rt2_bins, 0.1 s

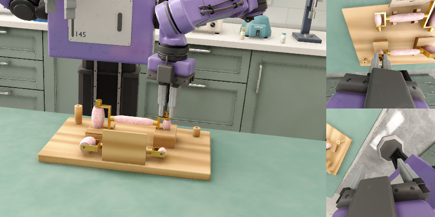R 290 -82 255, 0 0 -100, -72 -70 0, 94. L 564 233 95, 0 0 -100, -31 -95 0, 13. Camera 1467 230 437, -94 -1 -35, -4 100 7

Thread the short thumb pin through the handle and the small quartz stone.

0 128 128 128 128 128 128 0 128 128 128 129 128 104 255
